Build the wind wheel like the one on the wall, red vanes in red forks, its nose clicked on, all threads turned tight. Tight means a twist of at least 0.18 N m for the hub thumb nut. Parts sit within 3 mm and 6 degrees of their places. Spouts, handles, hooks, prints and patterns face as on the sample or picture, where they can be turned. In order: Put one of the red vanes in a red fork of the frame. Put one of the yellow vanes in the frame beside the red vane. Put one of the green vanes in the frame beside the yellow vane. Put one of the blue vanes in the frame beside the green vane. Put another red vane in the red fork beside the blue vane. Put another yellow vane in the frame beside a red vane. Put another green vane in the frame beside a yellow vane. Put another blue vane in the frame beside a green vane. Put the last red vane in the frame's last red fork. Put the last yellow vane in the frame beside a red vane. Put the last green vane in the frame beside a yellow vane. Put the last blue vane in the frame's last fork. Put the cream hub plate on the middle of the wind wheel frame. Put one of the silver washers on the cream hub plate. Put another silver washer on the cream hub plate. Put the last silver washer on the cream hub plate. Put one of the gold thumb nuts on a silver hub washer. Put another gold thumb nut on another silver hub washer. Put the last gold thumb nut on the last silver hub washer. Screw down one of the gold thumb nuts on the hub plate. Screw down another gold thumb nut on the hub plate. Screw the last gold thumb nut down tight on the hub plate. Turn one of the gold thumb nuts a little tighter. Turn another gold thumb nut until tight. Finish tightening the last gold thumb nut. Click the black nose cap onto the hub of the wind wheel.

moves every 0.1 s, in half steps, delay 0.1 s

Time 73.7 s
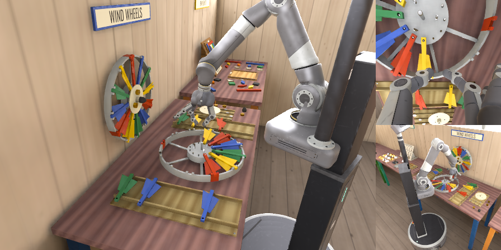C527 R519650551494600503405494529020t500477676i530625656m500521678r470622659e590510532

R449500593
R449500593500500500500
R451500594498500499500
R451502594
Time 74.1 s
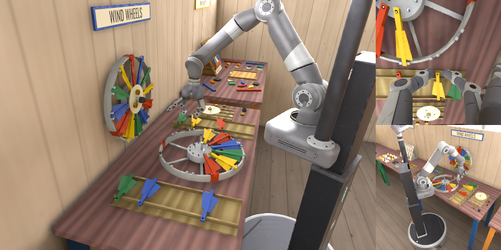C527 R508650572496600502404495529020t500477676i530625657m500521678r470622659e585519543

R450506591500502500500
R452518583
R459536576e468568544
R469548558
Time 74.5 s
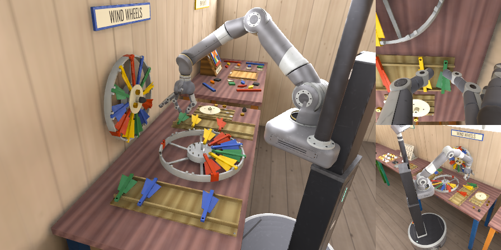C527 R497653592497600501405497530020t500477676i530625657m500521678r470622659e577532554

R478550538500500500500
R487544518
R494532506
R499518502
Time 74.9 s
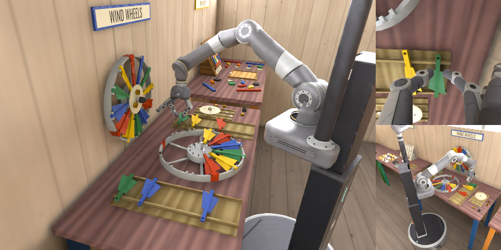C527 R493664599497600500405498530020t500477676i530625657m500521678r470622659e571544560

hold
R501502498
hold
hold
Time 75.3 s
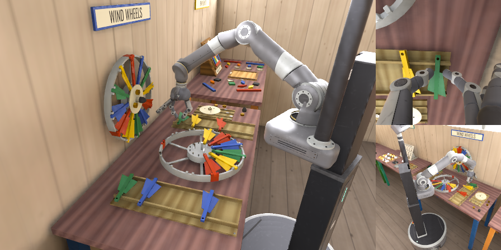C527 R493665600497600501405497530020t500477676i530625657m500521678r470622659e571545561

hold
R500504500
R503510499
R503514499
R502516501
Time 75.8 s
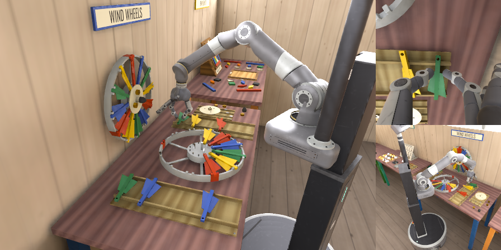C527 R493666599497600501405497530020t500477676i530625657m500521678r470622659e571546561

R500516500
R500512500
R501506505
R504500509
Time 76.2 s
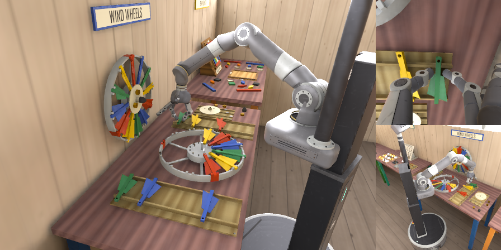C527 R493669599497600501405497530020t500477676i530625657m500521678r470622659e570547561

R502500504
R499500497
R499504495
R499508497
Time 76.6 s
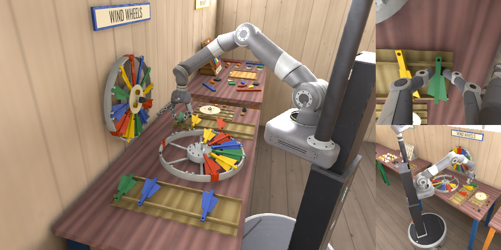C527 R494670600497600501405497530020t500477676i530625657m500521678r470622659e570548562

R500508500
R500506500
R500504500
hold
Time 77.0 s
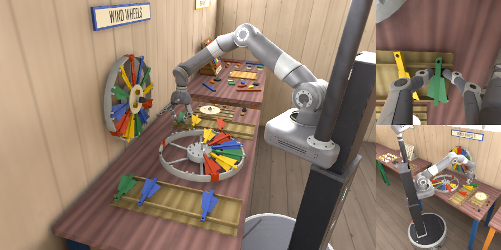C527 R493671600497600501405497530020t500477676i530625657m500521678r470622659e570548562

hold
Rt500505500m500494500r500503497
hold
Rt500505500m500494500
Rt500506500m500494500r500503497
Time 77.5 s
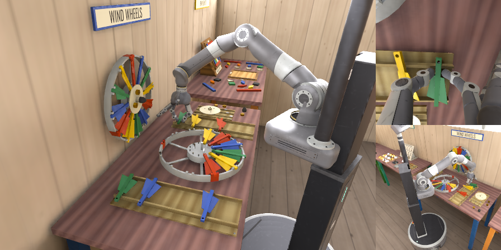C527 R493671600497600501405497530014t500480676i530625657m500517679r470622660e570549562

Rt500504498m500493497
Rt500512494i500496503m500480490r500499500
Rt500520490i500493506m500469483r500496503
Rt500517492i500493506m500475487r500493505
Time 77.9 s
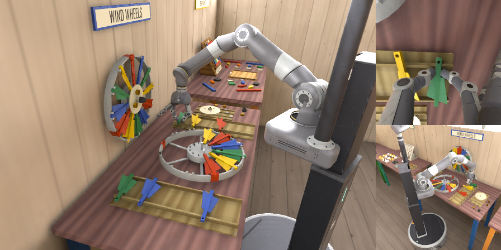C527 R493672600497600501405497530008t500482675i530622659m500514678r470618663e570549562

Rt500510496i500492506m500483493r500494505
Rt500509497i500492506m500485494r500496503
R500498500i500492506
Ri500492505r500499501
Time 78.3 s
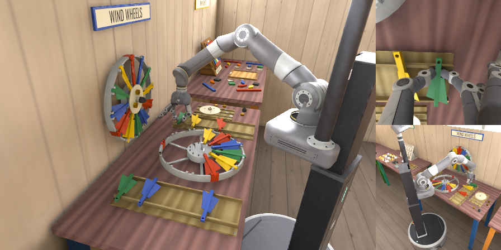C527 R493672600497600501405497530008t500483675i530614665m500514678r470610669e570549562

R500490500i500492505m500485493
R500480500i500493504
R504466493502498501500i500492504
R509450480502494501500
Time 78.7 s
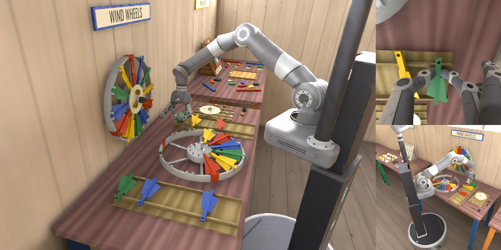C527 R493669600497600501405497530008t500482676i530605671m500514678r470608670e570547561

R514438464500492500500i500494503r500499500
R519434446501488498500i500495502
R523442432501484498500t500511496m500483493r500498501
R529456422501482498500t500513495m500480491r500495503
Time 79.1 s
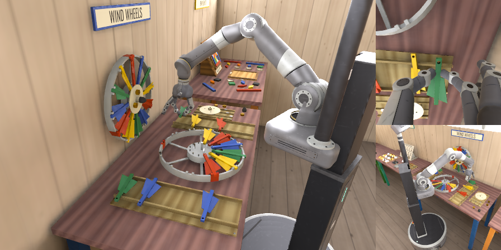C527 R496657592496600502403496523008t500482676i530597675m500514678r470607671e575535556

R532474417498480499500t500515494m500477489r500494503
R534488409498478499500t500510496i500498501m500484493r500495503
R533498406501478498500t500511495i500499501m500481491r500496502e524462470
R532500403501478498500t500509496m500485493r500496502e521464468
